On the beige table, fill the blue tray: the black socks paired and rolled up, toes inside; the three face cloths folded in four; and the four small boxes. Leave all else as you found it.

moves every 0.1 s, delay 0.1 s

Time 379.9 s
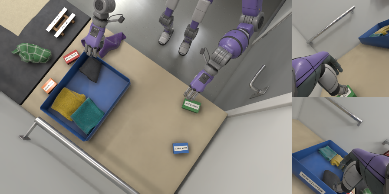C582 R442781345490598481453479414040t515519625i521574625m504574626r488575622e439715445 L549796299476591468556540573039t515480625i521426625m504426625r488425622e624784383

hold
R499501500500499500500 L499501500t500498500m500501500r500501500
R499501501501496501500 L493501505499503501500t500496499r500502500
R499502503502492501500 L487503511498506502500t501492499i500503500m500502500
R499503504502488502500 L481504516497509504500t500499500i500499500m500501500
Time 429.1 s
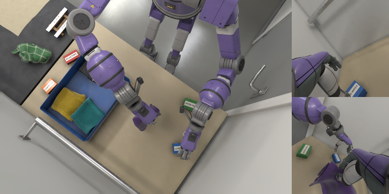C582 R499778270503600497572496431002t516544622i520561626m504560625r487554622e438709345 L539797234490595471530531590075t515498624i521408625m504408625r487408621e595778328

R476477510500515500500e489464518
R476485511500515500500e491468518
R477492512500515500500
R478497511500516500500e494480514
R479497511500516500500e493485514
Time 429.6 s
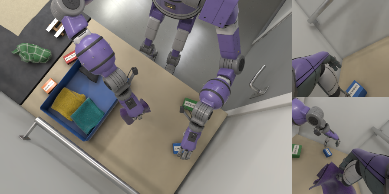C582 R487768276502600497552496415002t515544622i520561626m504560626r487554622e432693354 L539797234490595471530531590075t515498624i521408625m504408625r487408621e595778328

R479499511501516500500e489493514
R479498511501516500500e485501514
R480498511500516500500e483506514
R478499511500517500500e483508514
R479499510500516500500
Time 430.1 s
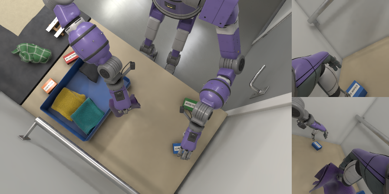C582 R475767282501600496524496403002t514544622i520560625m504560626r487554622e426690362 L539797234490595471530531590075t515498624i521408625m504408625r487408621e595778328

R479499511500516500500 L500499500
R480499511500516500500
R480500511500516500500
R480501511500515500500
R480502511501516500500e495497509
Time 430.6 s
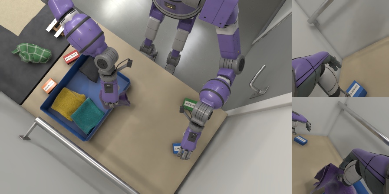C582 R465767287500600496497496400002t514544622i520560625m504561626r487554622e420692368 L539797234490595471530531590075t515498624i521408625m504408625r487408621e595778328

R480503511501516500500
R481503511500515500500m500489495
R481504512500516500500
R481503511500516500500
R481504511501516500500t506523489e492510506
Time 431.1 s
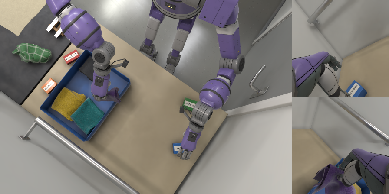C582 R453768294499600496465496406001t513544622i520559625m503561626r487554622e417692373 L539797234490595471530531590075t515498624i521408625m504408625r487408621e595778328

R482508511501515500500r500499500
R484519509501513500500i500482493
R488528506501510500500
R493538503502506500500
R498538500502502499500
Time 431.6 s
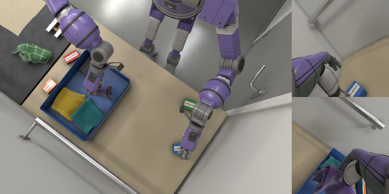C582 R444776299499600498443498418001t512543622i520559625m503561626r487554622e413699374 L539797234490595471530531590075t515498624i521408625m504408625r487408621e595778328

R500530500r500498500e498524494
R500519500e499519496
R500509500e499509499
R501503500
hold
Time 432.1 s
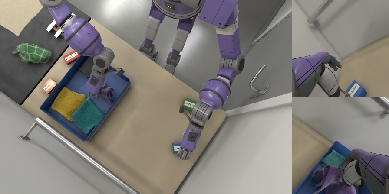C582 R444790299500600500441500419001t512543622i520559625m503560626r487553622e413708371 L539797234490595471530531590075t515498624i521408625m504408625r487408621e595778328

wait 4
R500499500
hold
hold
hold
R498504496502500499500
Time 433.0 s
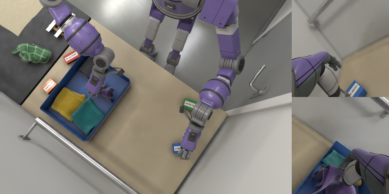C582 R444789299500600500441500419001t512543622i520559625m503560626r487553622e413708371 L539797234490595471530531590075t515498624i521408625m504408625r487408621e595778328

R495508492503500498500
R492512487504501497500
R490513485504501497500m501489495
R489511482504500497500
R488508481503500497500t506524488
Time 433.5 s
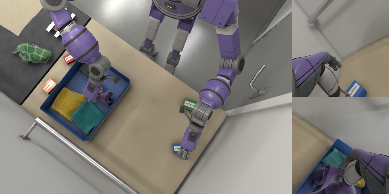C582 R440795294504600506441507420001t512543622i520558625m503560626r487553622e414711368 L539797234490595471530531590075t515498624i521408625m504408625r487408621e595778328

R487505480502500498500e507502490
R486503481502500499500e508501489
R487503481502500499500
R487505481501500499500
R487505480
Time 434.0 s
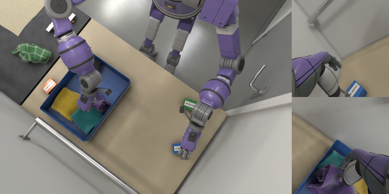C582 R433797283508599511442514420001t512543622i520558625m503560626r487553622e418713362 L539797234490595471530531590075t515498624i521408625m504408625r487408621e595778328

R488505481500500500500
R488506482
R488508482
R488509482498500501500
R489511483497500502500e511510489
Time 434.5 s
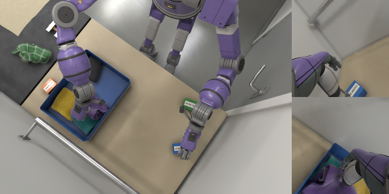C582 R427801273508599511442514420001t512543622i520558625m503560626r487553622e423719357 L539797234490595471530531590075t515498624i521408625m504408625r487408621e595778328

R490513485497500503500
R491514486496500503500
R492517487495500504500
R493517488494500504500
R495514491495500503500
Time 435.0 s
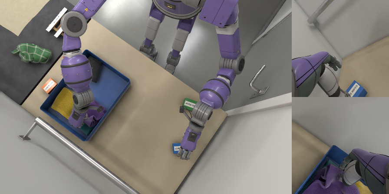C582 R421809265503600504442505419001t512543622i520559625m503560626r487553622e429726351 L539797234490595471530531590075t515498624i521408625m504408625r487408621e595778328

R496509495497501502500i500482492
R498504498498501502500
R500502499499500501500
hold
hold
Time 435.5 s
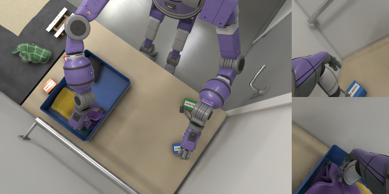C582 R420812263500600500441500419001t513543622i522558625m503560626r487553622e431730350 L539797234490595471530531590075t515498624i521408625m504408625r487408621e595778328

Ri498483493
hold
R499500500
R498501498
R496501496499500500500
R496501495495500503500t505516493i501487495m502492497r501502499
R496499495491500507500t504502499i501495498m501496498r501505499
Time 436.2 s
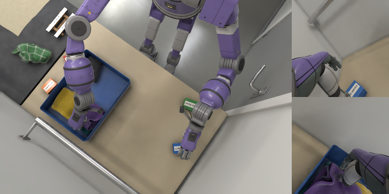C582 R419812262500600500441500419001t512543622i520558625m503560626r487553622e431731350 L539797234490595471530531590075t515498624i521408625m504408625r487408621e595778328

R497499497489500509500t503488502i501505500m501504499r500510500
R499498498489500508500t502490502i500502500m500500499r500506500
R500499499489500508500t502485502i500508500m500506500r500508500
R500498500489500508500t501486501i500507500m500506500r500507500
R500498500491500506500t501487500
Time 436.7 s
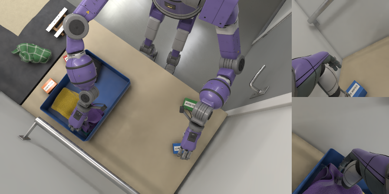C582 R418812260486597481443476421014t515532624i521562625m504562625r488562622e429732352 L539797234490595471530531590075t515498624i521408625m504408625r487408621e595778328

R500498500494500503500t501491500
hold
Rt500498500
Rt500501500
Rt500502500
Rt500503500
Rt500503500
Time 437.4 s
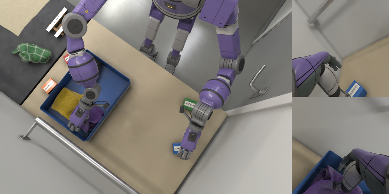C582 R417811259480594472444466424031t516522624i521568625m504568625r487568622e427734354 L539797234490595471530531590075t515498624i521408625m504408625r487408621e595778328

Rt499503500
Rt499503500
Rt500506499i500496499m500498500r500495500
Rt501514497i500492498m500496499r500494500
Rt502517495i499490497m500494498
Rt501512497i499493499m500496499r500497500
Rt500503500i500498500r500497500
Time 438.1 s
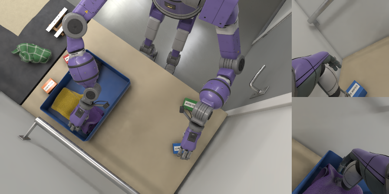C582 R417811259480594472444466424012t516536622i521561623m504564624r487563622e427734354 L539797234490595471530531590075t515498624i521408625m504408625r487408621e595778328

Rt499496502i500501501m500500501
Rm500499501r500497500
Rt499495502i500501501r500497500
Rt499496501i500501501
Rt500496501r500498500
Rt500497501
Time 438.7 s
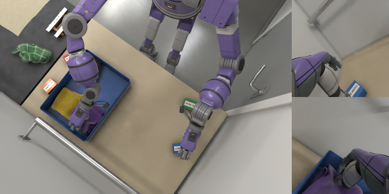C582 R417811259480594472444466424010t515535623i521560624m504562625r487558622e427734354 L539797234490595471530531590075t515498624i521408625m504408625r487408621e595778328

Rr500499500
R500499500t500498501
R501491501t500497501i500502501m500502501r500502500
R501481503i500503501r500506500
R499474511501500500500t500492500i500510500m500509500r500514500e486477509
R497471519503500498500t500489500i500513500m500512500r501510500e482471515
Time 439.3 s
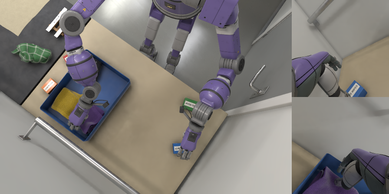C582 R418805260480594472444466424018t515530624i521562625m504563625r487560622e425731355 L539797234490595471530531590075t515498624i521408625m504408625r487408621e595778328

R495472526505500497500r500509500e479471521
R494475530506500496500r500507500e479473525
R493481533506500495500e480477527
R493481533506500495500
R493486536506500496500e481490533
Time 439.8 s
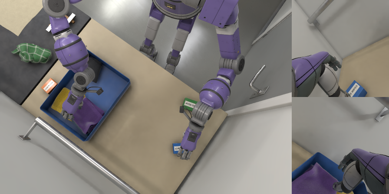C582 R415792276486597480443476422040t515520624i521575625m504575625r488574622e415717367 L539797234490595471530531590075t515498624i521408625m504408625r487408621e595778328

R493491538506500496500e482497535
R492495539506500496500
R493496536506500496500
R495499530505500496500
R497499520503500498500
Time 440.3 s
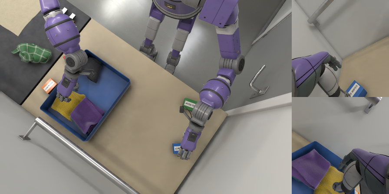C582 R412788296493599491441489420040t515519624i521575625m504575625r488575622e406713385 L539797234490595471530531590075t515498624i521408625m504408625r487408621e595778328

R498500510502500499500
hold
hold
R500500500
hold
R499505500503500499500
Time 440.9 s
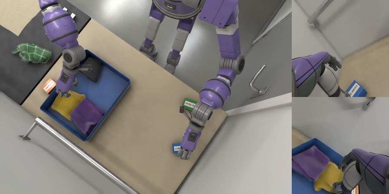C582 R411788300495600493441491419040t515519624i521575625m504575625r488575622e405713390 L539797234490595471530531590075t515498624i521408625m504408625r487408621e595778328

R499512499507500497500
R498519498511500495500
R497523498513500494500e506507481
R497525498514500493500e507510479
R497524498514500494500
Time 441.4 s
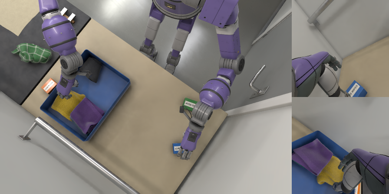C582 R410796300502600508441507419040t515519624i521575625m504575625r488575622e407714383 L539797234490595471530531590075t515498624i521408625m504408625r487408621e595778328

R498519498511499495500
R499512499507499497500
R500509500503500498500
R500508501
R500508501
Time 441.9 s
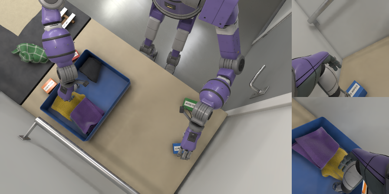C582 R410805300510596525443526422040t515519624i521575625m504575625r488575622e410718375 L539797234490595471530531590075t515498624i521408625m504408625r487408621e595778328

R501510502
R502511502
R502511502
R502511503
R502511504
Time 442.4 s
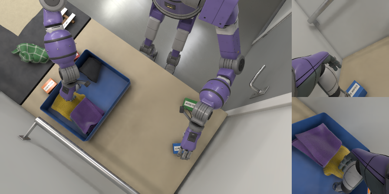C582 R411810301510596525443526422040t515519624i521575625m504575625r488575622e410721375 L539797234490595471530531590075t515498624i521408625m504408625r487408621e595778328

R503510504
R503510504
R502508504e501500498
R502505503e501499498
R501502501
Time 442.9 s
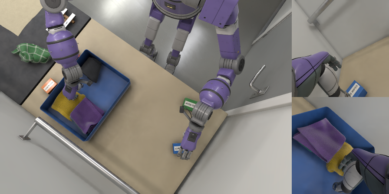C582 R412815303510596525443526422040t515519624i521575625m504575625r488575622e410723375 L539797234490595471530531590075t515498624i521408625m504408625r487408621e595778328

hold
Ri501499500
R500500500
Rm500499500
R501502501
R501503501
R501504502
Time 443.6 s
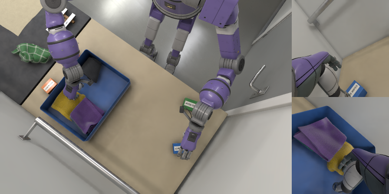C582 R412816304510596525443526422040t515519624i521574625m504574625r488575622e410723375 L539797234490595471530531590075t515498624i521408625m504408625r487408621e595778328

R501504502
hold
Ri499500500
hold
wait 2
R500494501m500501500
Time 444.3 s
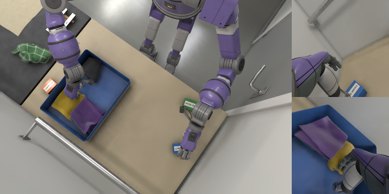C582 R413817304510597524443525422040t515519624i521574625m504574625r488575622e410724375 L539797234490595471530531590075t515498624i521408625m504408625r487408621e595778328

R500486501t500498500i500503500m500503500r500503500
R500477500498500501500t500495500i500507500m501507500r500505500
R499473500496500501500i500505500m500505500
R498472501492501502500
R497473502489501503500
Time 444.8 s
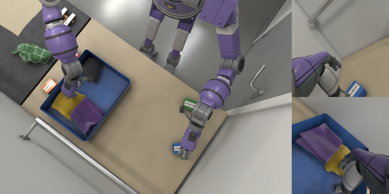C582 R412807304508598520443521421050t515515624i521579625m504580625r487579622e408720379 L539797234490595471530531590075t515498624i521408625m504408625r487408621e595778328

R497480502490500502500m500499500e493492519
R498487501493500501500
R500494500496500501500
hold
hold
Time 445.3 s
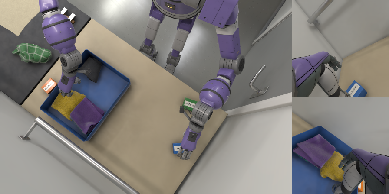C582 R411799304505600506442508419050t515514624i521579625m504579625r487580622e405716387 L539797234490595471530531590075t515498624i521408625m504408625r487408621e595778328

hold
hold
hold
R500501500
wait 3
R491497502500501500500t500495500i500505500m500506500r500506500 L500502499502497500500t500499500i500501500m500501500r500501500
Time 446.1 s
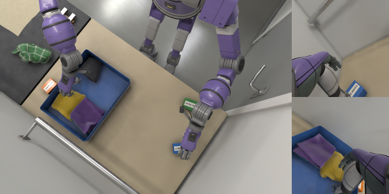C582 R411800304505600506442508419050t515514624i521579625m504579625r487580622e405717387 L539797234490595471530531590075t515498624i521408625m504408625r487408621e595778328

R480493504499502501500t500489500i500511500m500511500r500511500 L500503498504494499500
R470489506498502502500t500484500i500516500m500516500r500516500 L499503497507491498500
R465488506498502502500t500484500i500515500m500515500r500514499 L499504497508489498500
R462490506497502502500r500510499e497496514 L499506496509489498500
R461493506497503502500 L499508496508490499500
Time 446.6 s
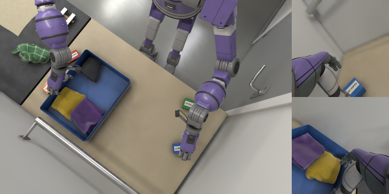C582 R400796306503600504439505421081t515499625i521595626m504595626r487595622e404716393 L540799234495598479519522596073t514497624i521409625m504409625r487408621e590779325

R461497506498503501500t500499500r500502500 L499508496507491499500
R462502506499503501500 L499509496507492499500
R463508506499503501500 L499510496508492499500
R467515505499503501500 L500512496507492499500
R478526504 L500513496506493500500
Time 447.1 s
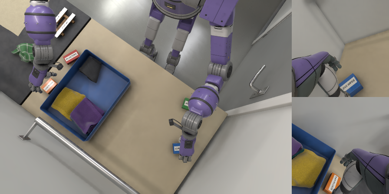C582 R377796310501600501435501424090t515494624i521599625m504599625r487600621e403717397 L539804232500600494501506600073t514497624i521409625m504409625r487408621e581777320

R490533501 L500513498504496500500
R497528500 L500509499502498500500
R500520500499500501500 L500506499501498500500
R501509500 L500503499
R500503500
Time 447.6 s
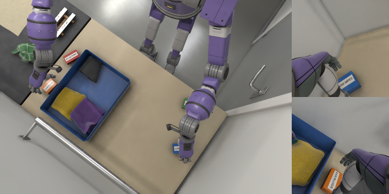C582 R373810311500600500434500425090t515494624i521599625m504599625r487600621e404724393 L539809231500600500494500600073t514497624i521409625m504409625r487408621e577776319

hold
hold
R500504500 L500504500
R500509500 L500509500
R500513500 L500514500
R500515499 L500516500
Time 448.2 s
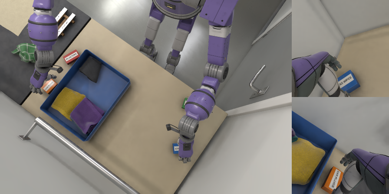C582 R373812310500600500434500425090t515494624i521599625m504599625r487600621e404725392 L539812231500600500494500600073t514497624i521409625m504409625r487408621e576777319

R501517500 L500517500
R500516500 L500516499
R500512500 L500512499
R500508499 L500509500
R500504499
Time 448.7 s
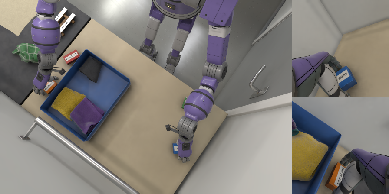C582 R373820310500600500434500425090t515494624i521599625m504599625r487600621e405730389 L539820231500600500494500600073t514497624i521409625m504409625r487408621e576778320

R500501500
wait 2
Rt500502500i500497500m500498500r500497500 Lt501496500i500503500m500503500r500503500
Rt500505500i500495500m500495500r500494500 Lt501494500i500505500m500505500r500505500
Lt500494500i500505500r500505500
Rt500504500i500496500m500495500r500494500 Lt500494500i500505500m500505500r500505500
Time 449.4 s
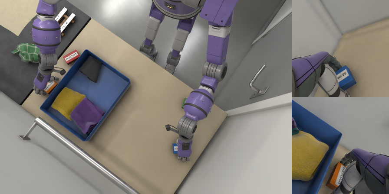C582 R373821310500600500434500425085t515496625i521596626m504597625r487597621e405730389 L539820231500600500494500600068t515494624i521412625m504412625r487411621e575778321

Rt500504500i500496500m500495500r500494500 Lt500495500i500505500m500505500r500505500
Rt500504500i500496500m500495500r500494500 Lt500495500i500505500m500505500r500505500
Rt500504500i500496500m500495500r500494500 Lt500496500i500505500m500505500r500505500
Rt500504500i500496500m500495500r500494500 Lt500496500i500505500m500505500r500505500
Rt500504500i500496500m500495500r500495500 Lt500496500i500505500m500505500r500505500
